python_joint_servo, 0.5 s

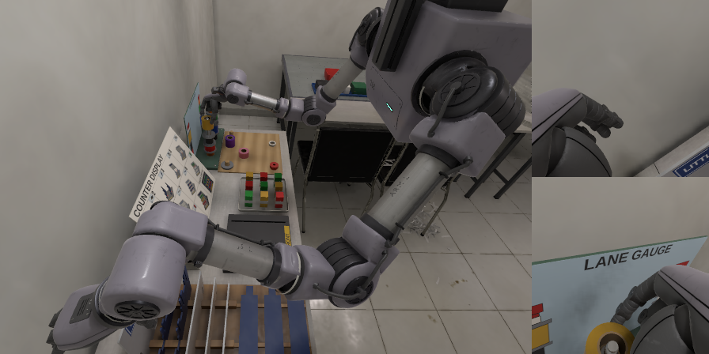R joints 16 16 89 -2 -69 59, 584 -416 1027, 25 23 -94, 62 -78 -2, 29, tips 15 14 124, 23 72 126, 5 45 62, -12 43 56, -28 40 51. L joints 33 27 88 29 -84 -1, 615 441 1146, 0 -2 -100, -100 1 0, 96, tips 15 12 123, 26 -105 124, 5 -106 125, -16 -106 122, -40 -102 103. Torso joints 625. Base. Camera 402 605 1633, -7 -73 -68, -100 3 7
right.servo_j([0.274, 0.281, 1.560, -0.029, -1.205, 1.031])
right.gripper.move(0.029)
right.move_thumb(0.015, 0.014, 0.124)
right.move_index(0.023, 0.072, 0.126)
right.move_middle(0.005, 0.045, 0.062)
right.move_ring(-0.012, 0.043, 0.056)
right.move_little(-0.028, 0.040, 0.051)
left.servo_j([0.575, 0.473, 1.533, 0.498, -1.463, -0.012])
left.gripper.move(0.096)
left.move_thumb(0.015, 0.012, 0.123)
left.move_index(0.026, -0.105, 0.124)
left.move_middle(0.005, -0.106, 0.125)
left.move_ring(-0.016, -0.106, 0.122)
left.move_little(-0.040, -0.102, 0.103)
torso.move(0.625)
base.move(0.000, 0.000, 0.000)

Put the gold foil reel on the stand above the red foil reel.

right.servo_j([0.258, 0.260, 1.472, -0.056, -1.100, 1.044])
right.gripper.move(0.014)
right.move_thumb(0.017, 0.026, 0.123)
right.move_index(0.022, 0.060, 0.123)
right.move_little(-0.027, 0.040, 0.051)
